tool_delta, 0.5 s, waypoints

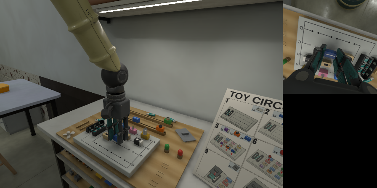R -84 339 462, 0 100 -1, -82 1 57, 33. Camera 1213, 0 35 94, 100 -1 0

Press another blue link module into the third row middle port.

R498500508500500500491
